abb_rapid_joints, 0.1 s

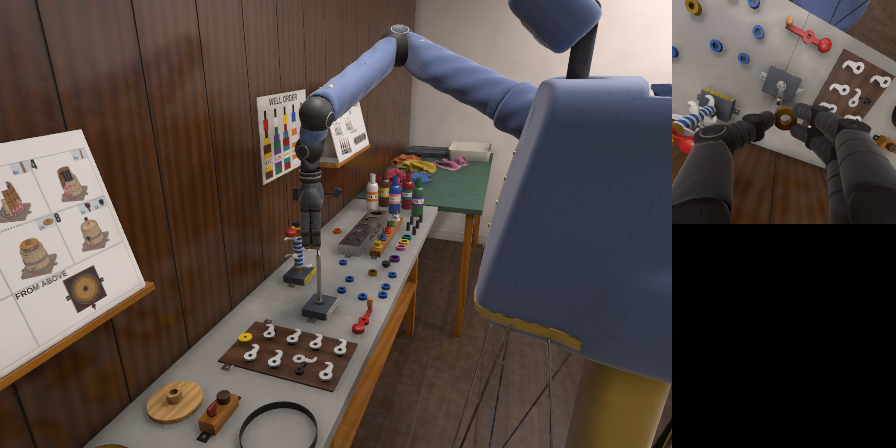R joints 115 17 -115 113 -65 15 65, 657 26 243, 0 0 -100, -50 87 0, 21, tips 0 -23 176, 15 20 177, -15 20 177. Torso joints 743. Base. Camera 10 971 736, 48 -80 -36, -86 -51 -1
MoveAbsJ [115.2,16.7,-115.2,113.3,-64.8,15.0,64.7], vmax, fine, tool0;
g_MoveTo 20.6;
Set_thumb [0.0,-23.1,176.1];
Set_index [15.2,20.3,177.4];
Set_middle [-15.2,19.6,177.1];
Set_torso [742.5];
Set_base [0.0,0.0,0.0];

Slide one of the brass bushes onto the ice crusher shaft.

MoveAbsJ [115.0,18.0,-115.4,114.8,-64.8,14.2,64.6], vmax, fine, tool0;
g_MoveTo 5.6;
Set_thumb [0.0,-17.7,174.1];
Set_index [15.2,16.1,175.9];
Set_middle [-15.2,16.1,175.9];
Set_base [0.0,0.2,0.0];
